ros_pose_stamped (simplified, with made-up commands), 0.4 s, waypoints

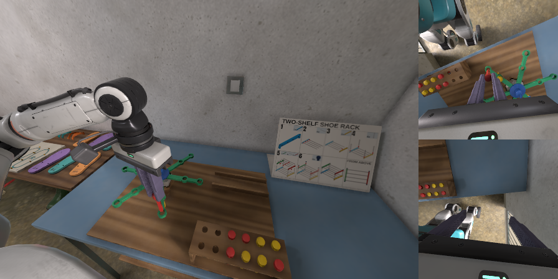R 310 -320 320, 0 0 -100, 0 -100 0, 128. L 298 276 221, 0 0 -100, 1 100 0, 20. Base. Camera 150 39 553, 75 37 -55, 44 -90 0
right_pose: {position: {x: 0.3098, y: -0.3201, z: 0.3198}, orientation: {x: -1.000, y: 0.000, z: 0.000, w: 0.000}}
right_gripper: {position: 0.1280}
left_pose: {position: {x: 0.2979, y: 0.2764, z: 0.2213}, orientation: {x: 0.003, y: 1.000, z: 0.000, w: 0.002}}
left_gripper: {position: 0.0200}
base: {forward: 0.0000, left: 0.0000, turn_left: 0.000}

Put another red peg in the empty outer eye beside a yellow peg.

right_pose: {position: {x: 0.3099, y: -0.3201, z: 0.3200}, orientation: {x: -1.000, y: 0.000, z: 0.000, w: 0.000}}
left_pose: {position: {x: 0.2980, y: 0.2762, z: 0.1768}, orientation: {x: 0.003, y: 1.000, z: 0.000, w: 0.002}}
left_gripper: {position: 0.0000}
base: {forward: 0.0001, left: 0.0000, turn_left: 0.000}
